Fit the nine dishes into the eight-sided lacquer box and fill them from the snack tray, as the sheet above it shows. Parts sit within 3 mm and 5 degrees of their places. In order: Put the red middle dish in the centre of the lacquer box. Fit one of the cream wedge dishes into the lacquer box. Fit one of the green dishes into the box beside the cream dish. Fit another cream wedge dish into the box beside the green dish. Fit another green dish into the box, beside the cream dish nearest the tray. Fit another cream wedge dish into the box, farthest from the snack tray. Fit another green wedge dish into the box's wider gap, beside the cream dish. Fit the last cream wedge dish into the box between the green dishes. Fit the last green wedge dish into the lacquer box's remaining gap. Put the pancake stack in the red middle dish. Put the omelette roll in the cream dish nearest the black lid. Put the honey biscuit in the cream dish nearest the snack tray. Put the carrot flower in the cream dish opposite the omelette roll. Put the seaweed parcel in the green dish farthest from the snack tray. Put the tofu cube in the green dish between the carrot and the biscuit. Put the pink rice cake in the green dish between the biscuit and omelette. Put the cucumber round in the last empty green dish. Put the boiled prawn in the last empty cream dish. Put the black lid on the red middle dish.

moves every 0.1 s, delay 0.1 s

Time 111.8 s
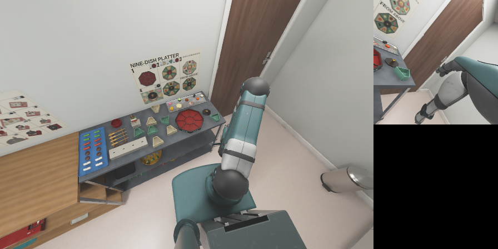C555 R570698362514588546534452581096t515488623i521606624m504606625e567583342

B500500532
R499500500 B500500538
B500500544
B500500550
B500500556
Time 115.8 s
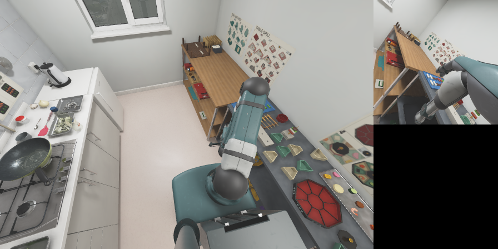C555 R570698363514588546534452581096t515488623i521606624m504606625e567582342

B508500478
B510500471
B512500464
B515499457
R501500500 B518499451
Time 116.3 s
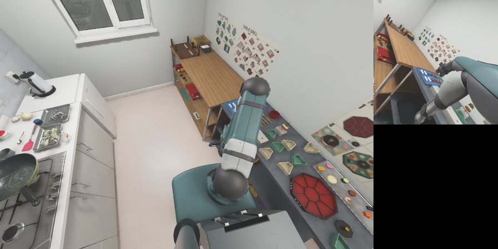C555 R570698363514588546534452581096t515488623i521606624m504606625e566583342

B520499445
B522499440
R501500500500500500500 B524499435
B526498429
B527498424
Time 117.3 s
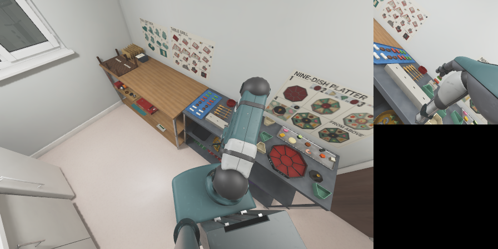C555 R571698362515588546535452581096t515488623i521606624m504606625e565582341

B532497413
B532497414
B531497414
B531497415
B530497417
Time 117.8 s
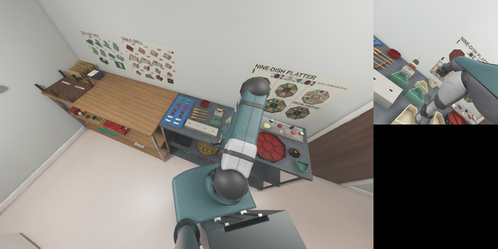C555 R571698362515588546535452581096t515488623i521606624m504606625e567582342

B529497420
B528497423
B527498428
B526498432
R500500500 B524498435
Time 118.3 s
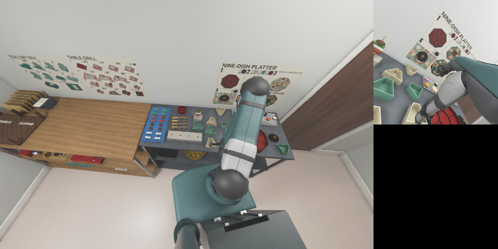C556 R571698362515588546535452581096t515488623i521606624m504606625e567582342

B522498439
B519498446
B517498452
B515499457
R500500500 B513499465
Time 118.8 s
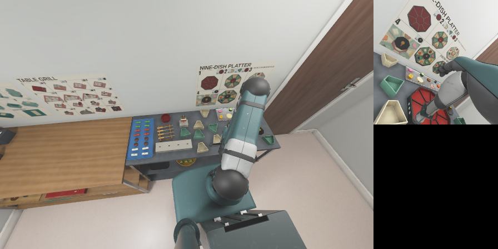C555 R570698362515588546535452581096t515488623i521606624m504606625e566583341

B510499471
B507499478
B505499485
R499500499 B502499492
R499500500
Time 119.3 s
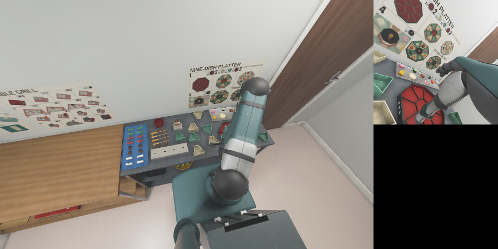C555 R570698362515588546534452581096t515488623i521606624m504606625e567583342

hold
hold
hold
hold
hold
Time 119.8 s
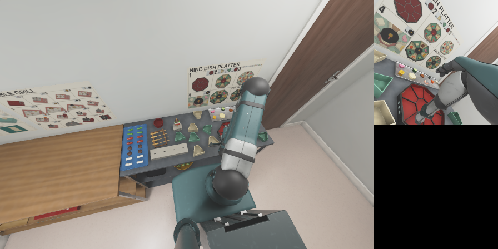C555 R570698362514588546534452581096t515488623i521606624m504606625e567583342

B500500500
Ri499500500m500496500
Ri497500500m500476497
Ri496500500m501450480
Ri495500500m502446456
Rm502467457
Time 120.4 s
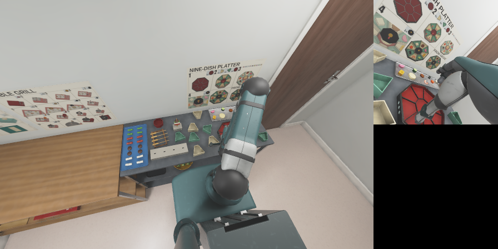C555 R570698362514588546534452581077t515488623i517605624m505556604e567583342

Rm501488474
hold
Rm500498495
hold
Rm500500497
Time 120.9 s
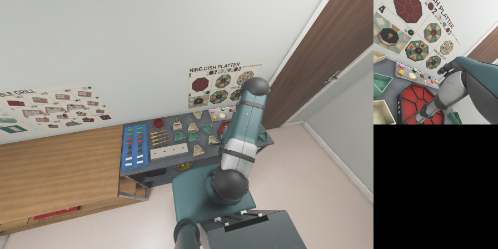C555 R570698362514588546534452581072t515488623i515605624m506543576e567583342

hold
R497501500500499500500t500502501i500499501
R484503502498495499500
R469506505495489498500
R452509507493483497500
R441510508492480497500
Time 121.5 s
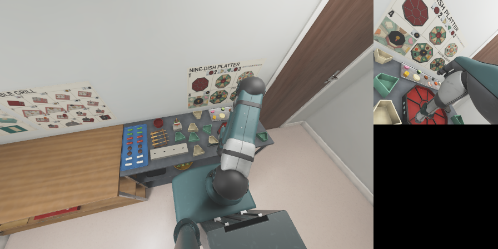C555 R562700364511589543525455586068t515490624i515603625m506544574e558583345

R435511509492477497500
R432512510492476496500
R430513510492476495500
R429513509492476494500
R429512509493476494500
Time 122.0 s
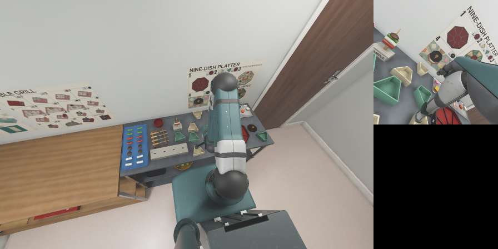C555 R528707368504594533484468593068t515490624i515602625m506544574e530580345

R429512510493476493500
R429512512494477493500
R430512516495479493500
R431513522496481493500
R434513528496484494500
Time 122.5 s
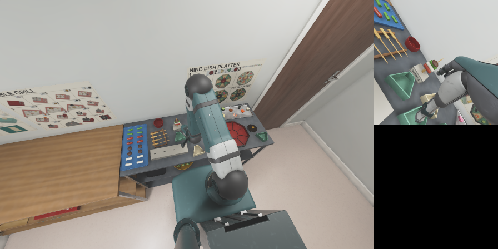C555 R497713374505597525448481583068t515490624i515602625m506544574e512579340

R438513534497488495500
R441512539497490496500
R443512542498491496500
R445512544498492496500
R446513544499493497500
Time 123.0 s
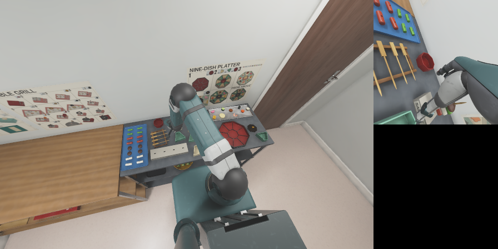C555 R463721394510597521428493569068t515490624i515602625m506544574e497591338

R447513544499493497500
R451512541499494497500
R457513536499495497500
R471518524500496498500
R484520513
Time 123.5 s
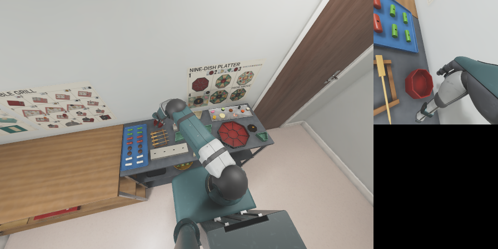C555 R441727413515597519421500562068t515490624i515602625m506544574e491610339

R493514506
R498505502
hold
hold
R500506501
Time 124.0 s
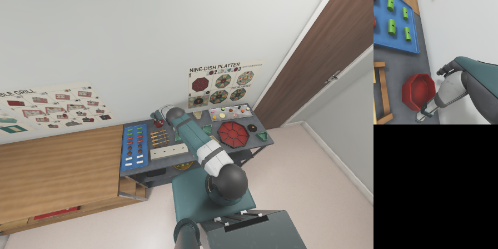C555 R436733417515597520420500560068t515490624i515602625m506544574e491621339

R501512501
R501516500
R500515500
R500513500
R500511500
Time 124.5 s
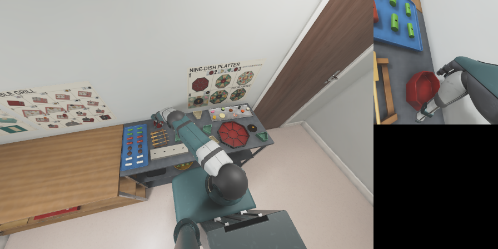C555 R436739417515597520420500560068t515490624i515602625m506544574e491629339

hold
hold
R500500500
hold
Rt500506501i500495501
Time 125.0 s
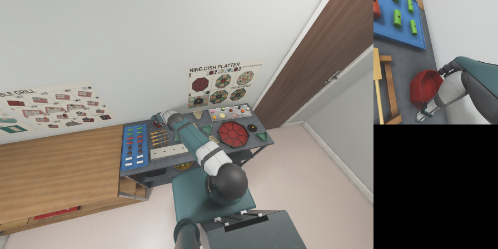C555 R436741417515597520420500560068t515490624i515602625m506544574e491630338

hold
Ri500497500
Ri500502500
Rt500507502i500499500m500500497
R500500501498503502500i500499500
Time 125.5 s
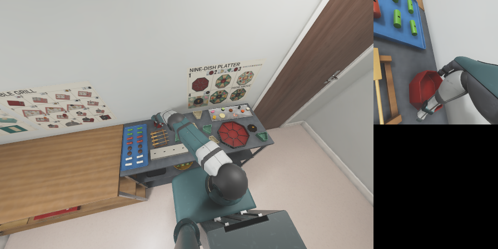C555 R436741417515597520420500560062t515494625i515598626m506544574e491630338

R500501502495508504500t500503501i500497501m500500497
R501500502492513507500t500501500i500496501m500500497
R502500502491517509500i500495501m500500497
R503500502491519510500t500503500m500500497
R503500502492519510500i500498500m500500497
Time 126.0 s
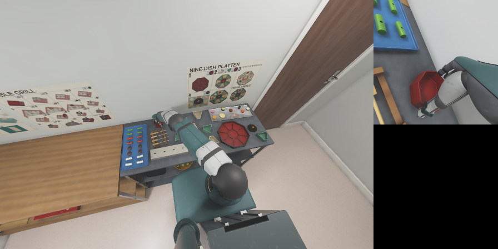C555 R436742417507600506434500575059t515495625i515596626m506544569e492632339

R502500502493516509500
R501500501495511507500t500503500i500498500
R501500501498506504500t500503501i500497501
Ri500496501
hold
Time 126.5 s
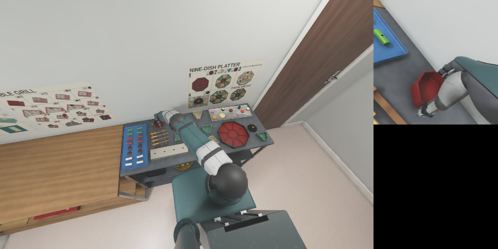C555 R436742418495600498452500588058t515496625i515596626m506544566e493632339

Rt501504500i500496500
Rt501507500i500495500
Rt501514501i500488501
R500498500t500519501i500482501m500501499
R500491500t500519501i501480501m500501498
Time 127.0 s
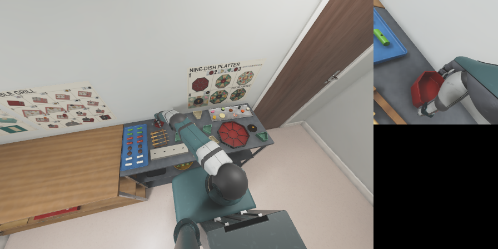C555 R437742418495600498452500587055t516499625i515594626m506544566e493632339

R500483499t500521501i501479501
R501474497m500500498
R505469493
R515474478
R526485460
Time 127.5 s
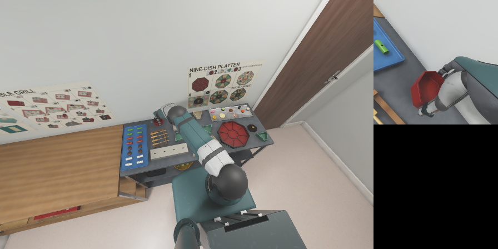C556 R439730413495600498452499587055t515499625i515593626m506545564e493614340

R533494447
R536498442499499499500
R540500443499500499500
R544500447499501499500
R552501455499504500500
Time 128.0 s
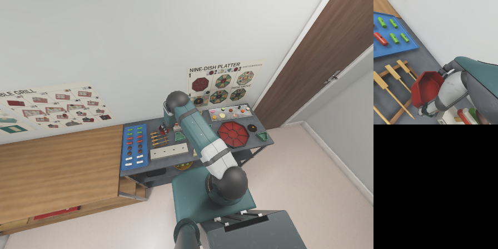C555 R456728388495600498451499587055t515499625i515593626m506545564e494596338

R559501466499507500500
R566501481499511500500
R568501493499513499500
R570501502499515499500
R571501506500516499500
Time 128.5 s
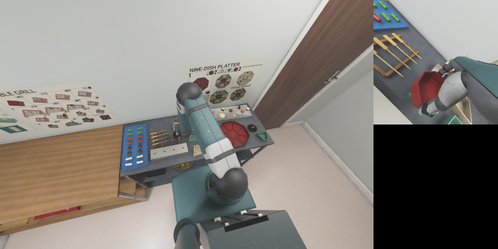C555 R488728376495600499467499594055t515499625i515593626m506545564e505588342

R571500508500516499500
R572500509500516498500
R573500509500516498500
R574500509500516498500
R573500508500516498500
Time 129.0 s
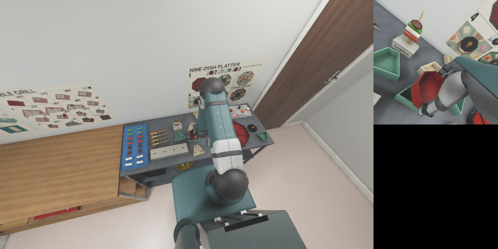C555 R527728380496600500498500600055t515499625i515593626m506545564e534587349

R572500508500516498500
R573500508500516498500
R574500508500516498500
R575500508500516499500
R574500508500516499500
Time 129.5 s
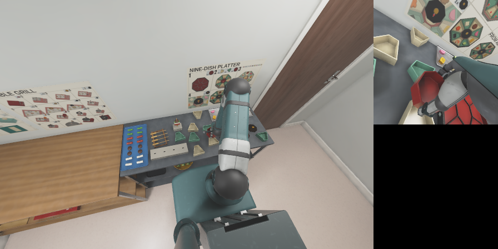C555 R563728384498600501526500596055t515499625i515593626m506545564e558587347

R573500508500515499500
R573500507500515500500
R572500506501515500500
R568501505501514500500
R552507504501510500500
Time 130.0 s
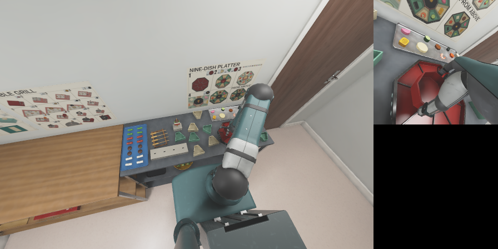C555 R598728388497600502551500586055t515499625i515593626m506545564e577590341

R534513502500507500500
R517511500
hold
hold
hold
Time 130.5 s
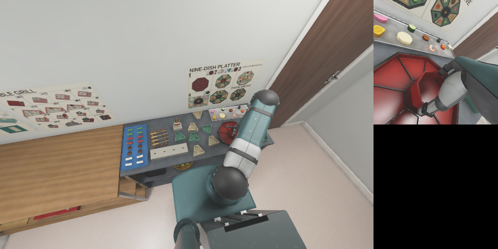C555 R607732389497600502556500583055t515499625i515593626m506545564e582595339

R500492500
R499483500
R496473500500499500500
R489469498500498500500t502521501m500501499
R468476494499493499500
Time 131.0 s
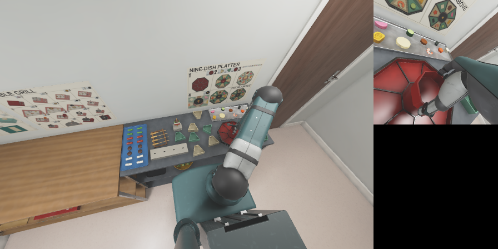C555 R605722388497600502555499584055t515499625i515593626m506545563e580586337

R446489490499488498500
R434497489499485498500
R431499489499484498500
R430500488499484499500
R429501488499484500500
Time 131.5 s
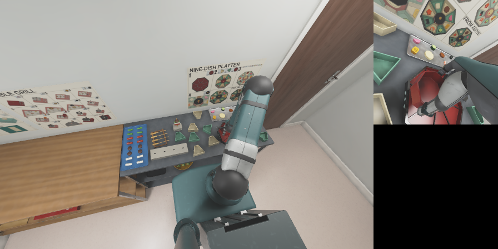C555 R574719382501600501532499595056t516499625i515593626m506546563e564579341

R429501488499484500500
R429501489500484500500
R428500488500483501500
R428501488500483501500
R428501488500483502500
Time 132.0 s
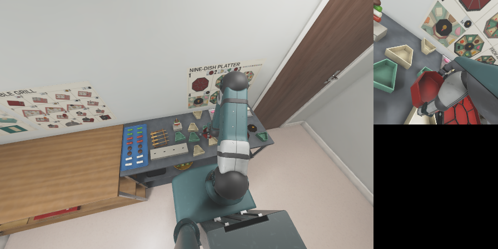C555 R543719376501600501506499600056t516499625i515593626m506546563e547578344

R428501487499483502500
R428500487499483502500
R428500488500483502500
R428500489500484502500t500521501i501479501
R427501491499484502500
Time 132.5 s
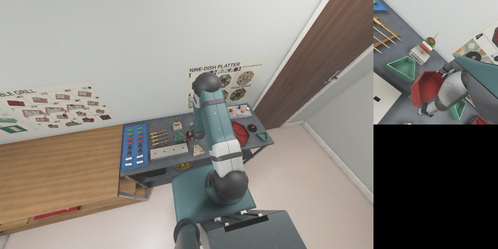C555 R504719370498600500473500596056t516499625i515593626m506546563e517578342

R427501499499485502500
R429500510500487501500
R434500523500490501500
R440500535500493501500
R446499545500496501500
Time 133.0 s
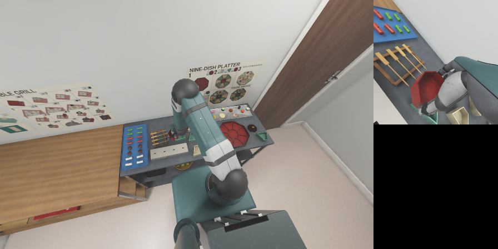C555 R473719376497600498454500589056t516499625i515593626m506546563e502580336

R451499551500498501500
R454499554
R457499555501499501500
R458499555501499500500
R460502553
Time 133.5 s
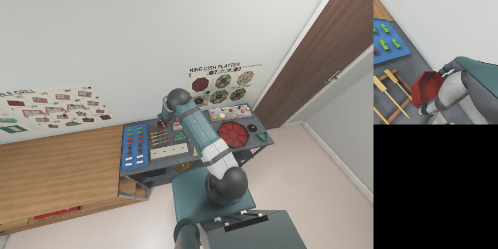C555 R447719405497600497450501587056t516499625i515593626m506546563e495596339

R466513544
R476526532501500501500
R488534517
R497534506
R500525501
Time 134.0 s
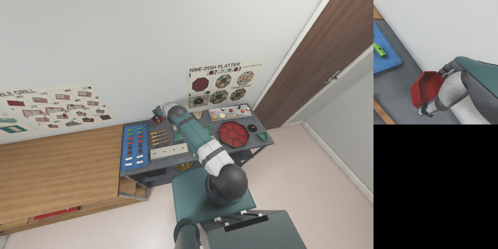C555 R436732419497600497450501587056t516499625i515593626m506546563e493623340

R501514501
hold
Rt499521500
hold
hold
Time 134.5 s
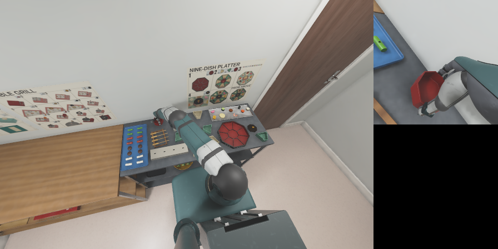C555 R436735419496600498450500587056t515499625i515593626m506546563e493627340

R500500500t500510501i500489501
Rt501500500i500500501
Rt501498500i500502500
Rt501496501i500503500
Rt500495500i500506499m500499503
Rt500494499i500507498m500499506
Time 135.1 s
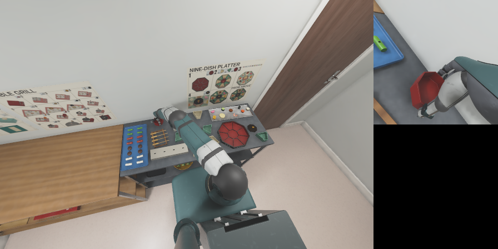C555 R436735419496600498450500587061t515495624i515596626m506546563e493627340

Rt500496499
Rm500500506
Rm500500505
Rm500499505
hold
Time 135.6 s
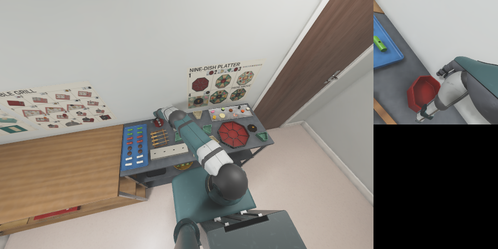C555 R436735419496600498450500587067t515490624i515600625m506544571e493627340

hold
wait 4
R500496499
R500490499
R499485499
R500484498500499500500
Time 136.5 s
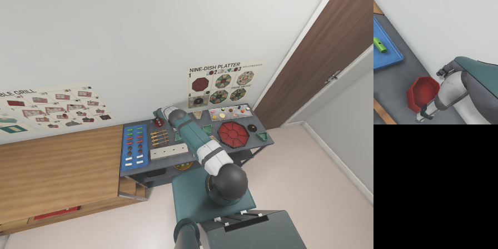C555 R436733419496600498450500587067t515490624i515600625m506543574e493623340

R500487499
R500493500
hold
R500500500500500500500
hold
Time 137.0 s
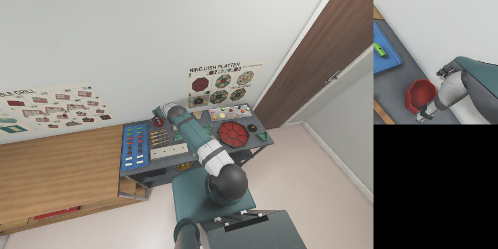C555 R436729418496600498449500586067t515490624i515600625m506543574e492619340

R501504500
R503512502
R504514503
hold
R500501500500500500500
hold
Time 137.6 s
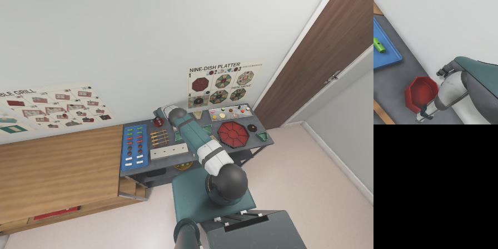C556 R437733419497600498450500586067t515490624i515600625m506543574e493623340

R500500500
R501504500
R501509500
R500513500
R500515500
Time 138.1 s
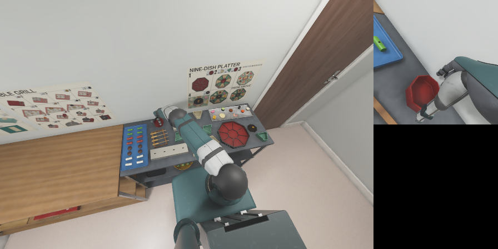C555 R437735419497600498450500586067t515490624i515600625m506543574e493627340

R500516500
R500513500
R500508500
hold
hold
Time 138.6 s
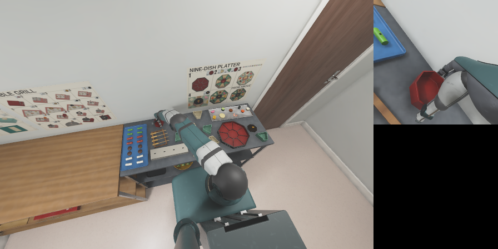C555 R437741419497600498450500586067t515490624i515601625m506543574e494634339

Ri500504499
Ri500505499
Rt500508501i500501500
Ri500499500
hold
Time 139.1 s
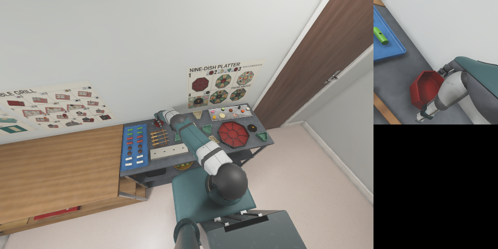C555 R437741419497600498450500586067t515491624i515604624m506543574e494634339

Rt500504500i500501500
Rt500504500
Rt500504500
Rt500504500
Rt500504500
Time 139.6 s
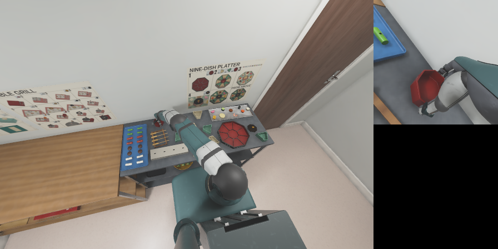C555 R437741419497600498450500586057t515501625i515604624m506543574e494634339

Rt500504500
Rt500506501i500490503m500500499
Rt500514500i500481504m500500497
Rt501521499i501474504
Rt501524499i501479503m500500497
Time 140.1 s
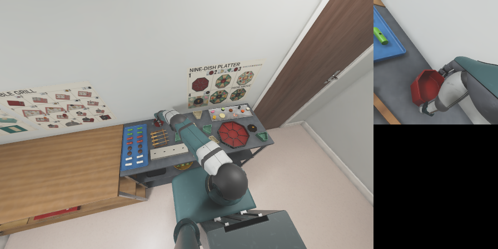C555 R437741419497600499450500586055t515502625i515600625m506543573e494633339

Ri501482502m500500497
Rt501526500i500484502m500500497
Rm500500497
hold
R501498499t502526500m500500497
